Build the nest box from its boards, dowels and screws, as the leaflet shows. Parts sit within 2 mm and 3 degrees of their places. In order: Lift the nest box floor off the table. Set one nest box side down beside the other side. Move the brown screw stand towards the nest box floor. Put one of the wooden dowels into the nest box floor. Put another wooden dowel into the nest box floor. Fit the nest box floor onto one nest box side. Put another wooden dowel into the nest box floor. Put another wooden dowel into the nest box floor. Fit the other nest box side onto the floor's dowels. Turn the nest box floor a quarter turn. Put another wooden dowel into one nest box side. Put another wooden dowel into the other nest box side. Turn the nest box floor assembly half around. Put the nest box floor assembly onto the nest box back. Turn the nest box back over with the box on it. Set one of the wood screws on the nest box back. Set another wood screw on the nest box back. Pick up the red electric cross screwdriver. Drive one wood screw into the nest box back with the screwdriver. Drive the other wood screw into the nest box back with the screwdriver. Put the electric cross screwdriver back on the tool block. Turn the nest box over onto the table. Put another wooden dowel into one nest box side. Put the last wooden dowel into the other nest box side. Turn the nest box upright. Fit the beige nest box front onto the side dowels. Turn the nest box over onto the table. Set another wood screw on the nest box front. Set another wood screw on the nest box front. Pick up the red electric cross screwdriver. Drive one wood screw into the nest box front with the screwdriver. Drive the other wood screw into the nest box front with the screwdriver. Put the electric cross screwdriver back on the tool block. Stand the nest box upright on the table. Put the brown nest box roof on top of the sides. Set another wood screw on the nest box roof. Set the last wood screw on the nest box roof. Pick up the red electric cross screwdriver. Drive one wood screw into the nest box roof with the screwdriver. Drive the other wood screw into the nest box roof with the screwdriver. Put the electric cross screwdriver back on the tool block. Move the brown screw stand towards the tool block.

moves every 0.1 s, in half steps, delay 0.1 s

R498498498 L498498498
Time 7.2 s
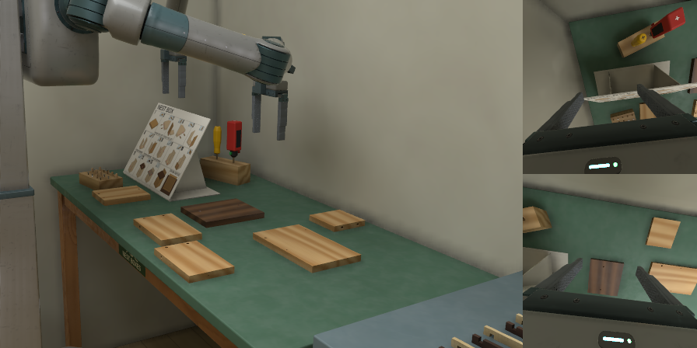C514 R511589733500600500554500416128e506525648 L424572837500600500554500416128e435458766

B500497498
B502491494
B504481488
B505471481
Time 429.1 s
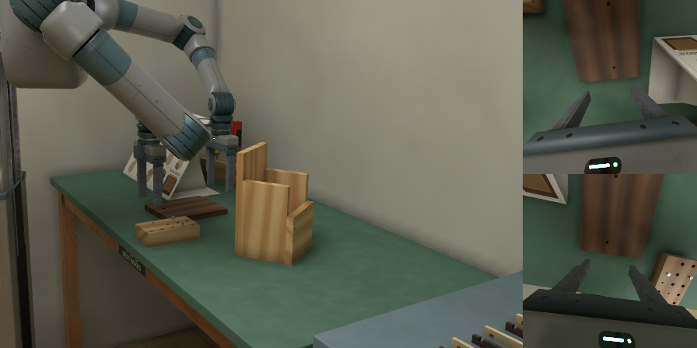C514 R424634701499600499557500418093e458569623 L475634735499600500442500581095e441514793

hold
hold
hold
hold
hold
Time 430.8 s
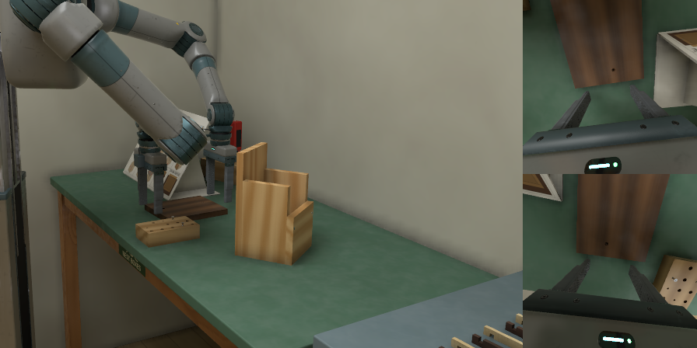C514 R425642701499600500557500418093e455572622 L474643735499600500443499582095e442520790

R505524503 L490524492
R510512506 L487512488
R512504510 L483504487
R514500509 L483500487
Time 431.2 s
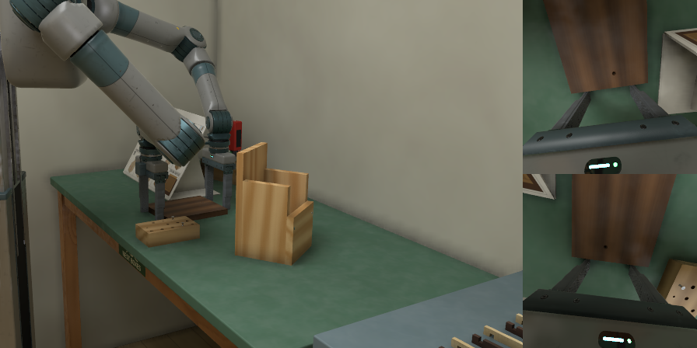C514 R426647702499600500557500418093e455572622 L472647734499600500443499582095e442523789

R512498508502500500503
L486498491
hold
hold
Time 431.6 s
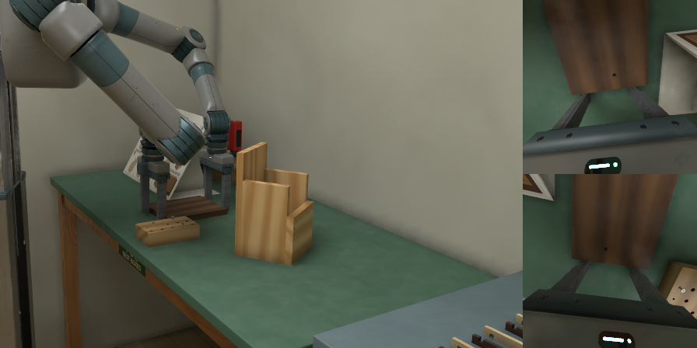C514 R426647702498600499557500418096e455571623 L472647734501600501443499582095e441523789

R511498506 L485498489
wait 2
R511466506 L485466489
R511434506 L485434489
R511404506 L485404489e497436525
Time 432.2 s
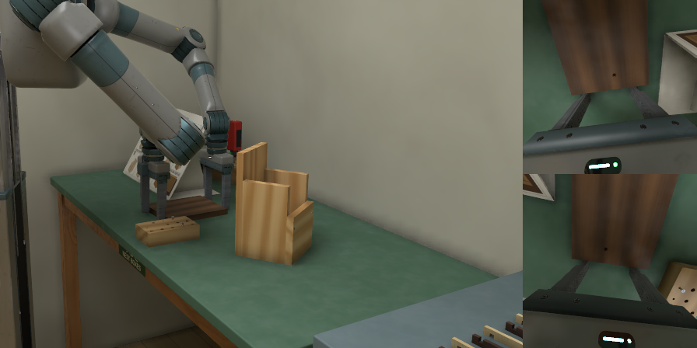C514 R426645702498600499557501418096e456571623 L472645734501600502443499582095e441521790

R511390506 L483394487
R511386506e538456516 L483390487
R511382506 L485388487
R513382505e544442523 L485386489
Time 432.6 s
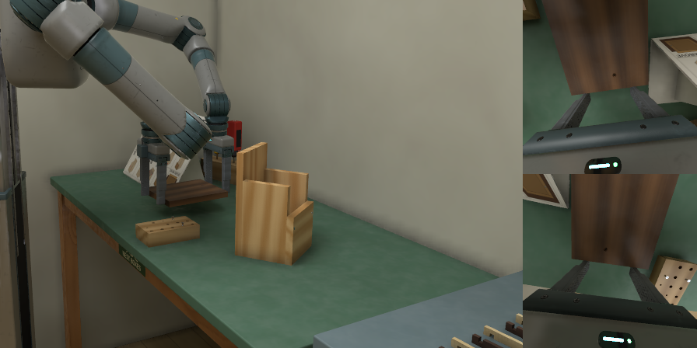C514 R426629702498600499557500418096e461565625 L472628734502600502443499582095e440510794

R513382505e556422529 L485386489
R511382506e567396534 L483386487
R511382506e574374539 L483386487
R511384506e567372536 L483386487
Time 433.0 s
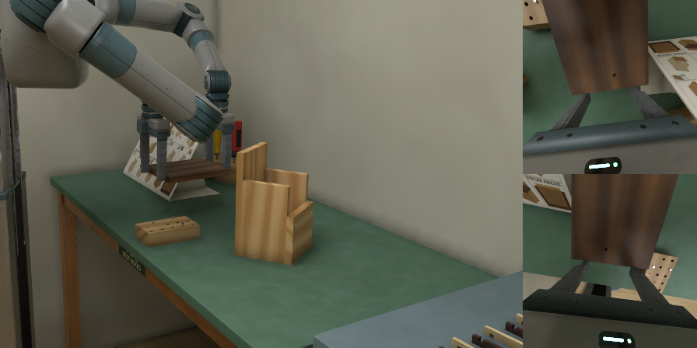C514 R426611702498600499557500418096e470552630 L472611734502600502443499582095e438498798

R511384506e561370534 L483386487
R511382506e552374530 L483386487
R511382504e541384526 L482386485
R511382504e536380523 L482386485
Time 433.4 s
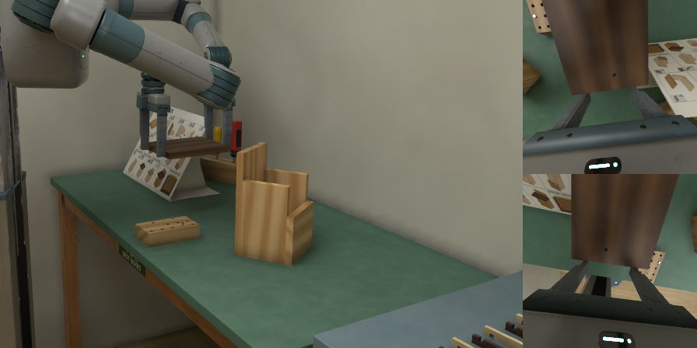C514 R426596702498600499557500418096e476537634 L473595734502600502443499582095e436490800

R515384503e532380515 L484388485
R525388492503498495500 L493392477495498505500
R538396477503496495500 L505400466495496505500
R559418454503492497500 L521420448495492505500
